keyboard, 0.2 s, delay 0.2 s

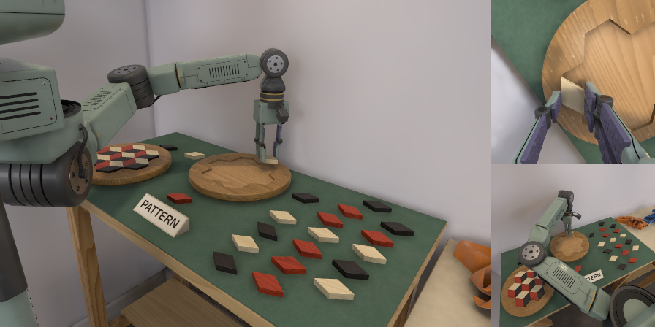R 74 343 908, 0 100 0, -94 0 -34, 33. Base. Camera 1270, 1 38 92, 100 -3 0

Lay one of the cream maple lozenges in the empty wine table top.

> a1 f9 x8
